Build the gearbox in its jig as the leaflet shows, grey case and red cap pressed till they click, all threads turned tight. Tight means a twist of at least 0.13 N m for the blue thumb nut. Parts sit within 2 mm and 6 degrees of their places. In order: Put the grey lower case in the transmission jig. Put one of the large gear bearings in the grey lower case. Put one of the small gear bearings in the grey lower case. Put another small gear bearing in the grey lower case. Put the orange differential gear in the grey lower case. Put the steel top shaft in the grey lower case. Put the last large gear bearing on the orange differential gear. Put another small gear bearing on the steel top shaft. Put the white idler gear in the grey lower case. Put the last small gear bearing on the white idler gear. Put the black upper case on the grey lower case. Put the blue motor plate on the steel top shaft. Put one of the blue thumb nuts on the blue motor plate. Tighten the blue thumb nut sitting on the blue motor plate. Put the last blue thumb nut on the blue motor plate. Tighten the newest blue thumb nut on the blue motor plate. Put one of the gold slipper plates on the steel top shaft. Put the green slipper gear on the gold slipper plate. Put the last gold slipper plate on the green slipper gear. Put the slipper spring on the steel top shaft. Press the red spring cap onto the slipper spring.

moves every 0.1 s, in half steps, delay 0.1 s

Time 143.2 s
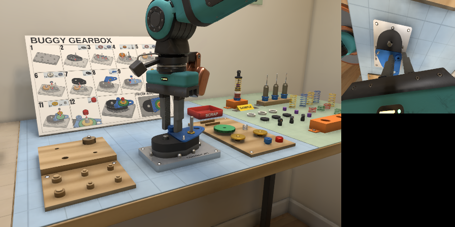C515 R501546394501600500416501554023

R502498499500354500500
R502498499500356500500
R502498498500356502500
R500498498500356502500
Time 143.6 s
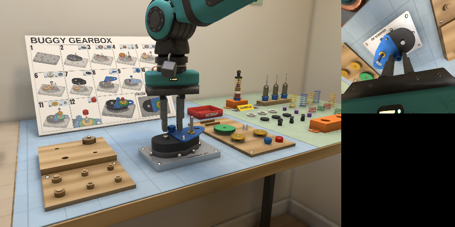C515 R501546394501600500404501474023

R501498498500356500500
R501498498500356500500
R501498499499356499500
R502498499500356500500
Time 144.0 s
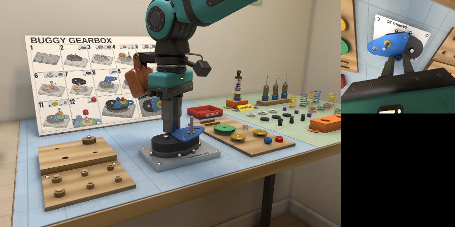C515 R501546394500600501455501411023

R502498499500356500500
R502498500498356500500
R502498500498356500500
R500498500498356499500
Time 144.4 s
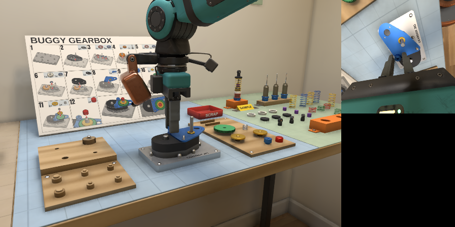C515 R501546394500600500536500407023

R501498498500354500500
R501498498500370500500
R502498499500444500500
R502498499500532500477
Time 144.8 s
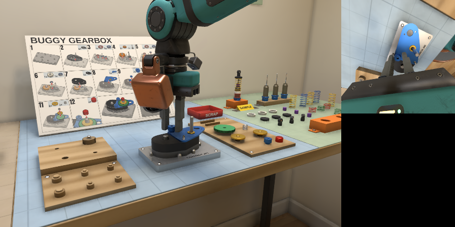C515 R501546394500600500592500460023

R500498500500596500500
R502498499500624500500
R502498499500632500500
R501498499500634500500
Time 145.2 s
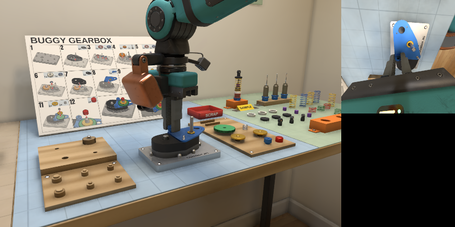C515 R501546394500600500562500422016

R503498499500634500500
R503498499500634500500
R502498498500634500500
R502498498500634500500
